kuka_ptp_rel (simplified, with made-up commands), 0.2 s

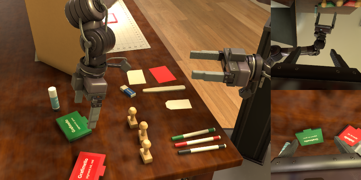R joints 40 53 -39 77 -77 -39 127, 548 -410 75, 22 -14 -96, 54 84 0, 106. L joints -2 19 -49 111 -14 -3 12, 373 -176 208, 42 -91 0, 91 42 0, 86. Torso joints 735. Camera 969 5 583, -68 -41 -60, -52 86 0

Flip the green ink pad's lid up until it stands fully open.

R: PTP_REL {A1 -4.38, A2 4.87, A3 0.65, A4 3.60, A5 4.73, A6 4.21, A7 -7.45}
R: GRIP(110.0)
L: PTP_REL {A1 0.03, A2 0.01, A3 0.05, A4 -0.03, A5 -0.04, A6 0.04, A7 0.07}
